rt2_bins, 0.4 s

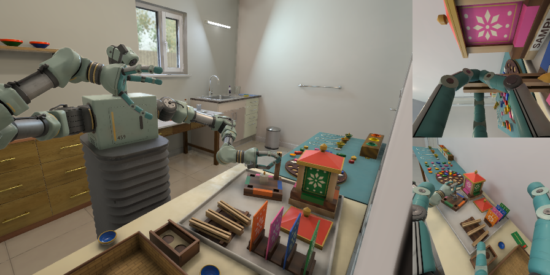R 403 -35 465, 53 80 -28, 77 -60 -23, 142, tips 0 -82 147, 71 41 147, -71 41 147. L 545 480 142, 83 56 3, 28 -36 -89, 11, tips 0 3 145, 5 -5 146, -23 -18 146. Base. Camera 1003 -358 521, -71 63 -30, 66 75 1

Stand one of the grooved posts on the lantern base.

0 128 128 128 128 128 128 0 128 128 128 128 128 128 128 128 128 128 129 123 128 128 128 213 128 128 128 128 128 128 128 128 128 128 128 128
